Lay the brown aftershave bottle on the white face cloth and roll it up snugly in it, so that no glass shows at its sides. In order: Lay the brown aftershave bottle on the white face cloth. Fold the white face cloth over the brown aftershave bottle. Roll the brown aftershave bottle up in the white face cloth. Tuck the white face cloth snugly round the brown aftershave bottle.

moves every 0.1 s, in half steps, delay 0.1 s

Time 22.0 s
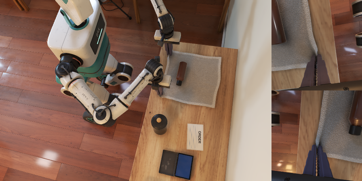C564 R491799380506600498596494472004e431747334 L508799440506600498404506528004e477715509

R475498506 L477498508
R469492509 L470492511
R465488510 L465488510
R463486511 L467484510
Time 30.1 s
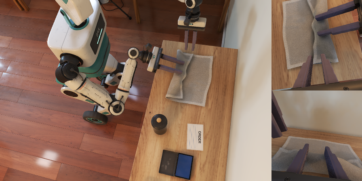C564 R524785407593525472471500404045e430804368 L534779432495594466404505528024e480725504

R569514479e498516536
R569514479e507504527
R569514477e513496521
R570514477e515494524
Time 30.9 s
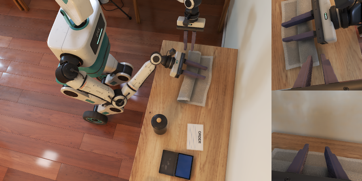C564 R553789398592526472471500404045e435803379 L532781432495594466404505528024e480725506

R543508488e514488513 L489564505
R523500492e509490507 L504564500
R513482495e507494512 L511548495
R507466497e508494518 L511526495
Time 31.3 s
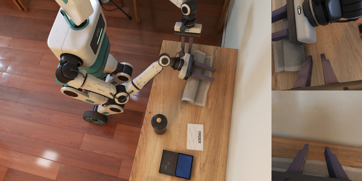C564 R563790396592526472471500404045e438800383 L530793433495594466404505528024e482729511

R489464505e501502513 L508510499
R463470511
R434476519
R415478525
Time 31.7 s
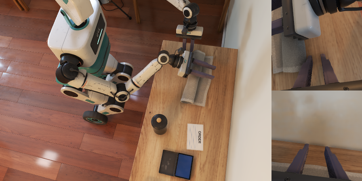C564 R560783397593526473472500404045e438801386 L532797433495594466404505528024e482731509

R422482522e472526501
R443486515e482516499
R471494508
R491500504
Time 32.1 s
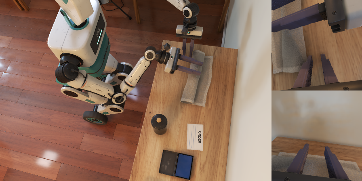C564 R544779401593526473472500404045e432807386 L532796433495594466404505528024e482731509

hold
hold
R498508501
R496518502
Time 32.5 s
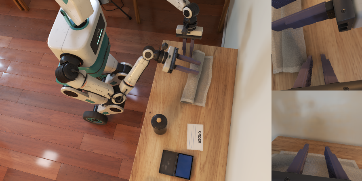C564 R543779402593526472472500404045e432807386 L532796433495594466404505528024e482731509

R494526501
R496526502
R504520500
R517514495
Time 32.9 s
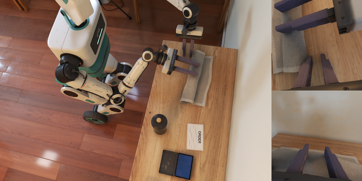C564 R542784402593526472472500404045e429810386 L532796433495594466404505528024e482731509

R536512487
R552514484e524478494
R561514481e530474494
R563514480e530472498 L500498500
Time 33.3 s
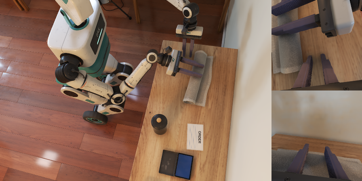C564 R549785400593525472471500404045e431807385 L532796433495594466404505528024e482731509

R564516482e529472501 L500482500
R564516482e531468502 L499462498
R564518482 L499450498
R564518482 L502444499
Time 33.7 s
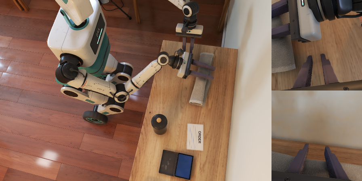C564 R563787396593525472471500404045e438801386 L531792433495594466404505528024e482729509

R563518480e528468521 L502452499e493476488
R561518481e526466526 L502466499
R548516486 L500484500
R533514490
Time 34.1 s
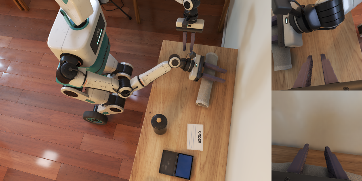C564 R576788392593526472471500404045e445793389 L532782432495594466404505528024e480725507

R517512495
hold
hold
hold
